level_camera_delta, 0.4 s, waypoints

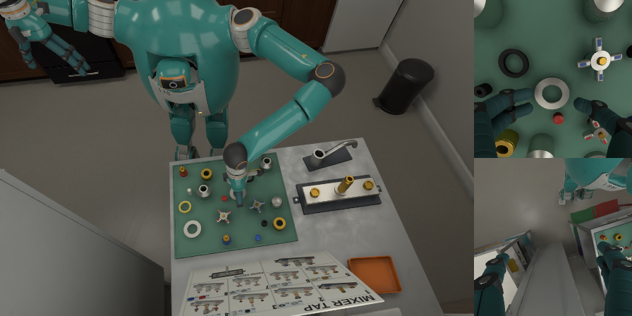R -485 489 572, 0 100 0, 99 0 -13, 126, tips 0 -75 146, 12 74 147, -12 74 147. L -8 844 361, 0 100 0, 12 0 -99, 55, tips 0 37 134, 12 -35 135, -12 -35 135. Base. Camera 877, -1 86 50, 100 1 0

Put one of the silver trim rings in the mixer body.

R500500500 L501519499501500501501t500500500i500500500m500500500 B500500500
